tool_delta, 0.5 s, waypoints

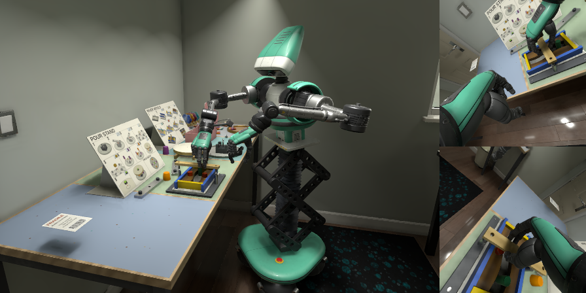R -66 446 1215, -4 100 0, -25 -1 -97, 22, tips 15 28 124, 24 65 125, 6 64 125, -10 43 56, -22 42 51. L 72 372 1055, 0 100 2, 100 0 -5, 19, tips 15 -23 124, 15 -71 126, 6 -43 74, -10 -40 66, -21 -39 59. Base. Camera 546, 0 29 96, 100 0 0

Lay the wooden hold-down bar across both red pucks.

R500499508500500500485t501517495i499492498m500492497r500500500l500500500 L500500500500500500501t500500500i500500500m500500500r500500500l500500500
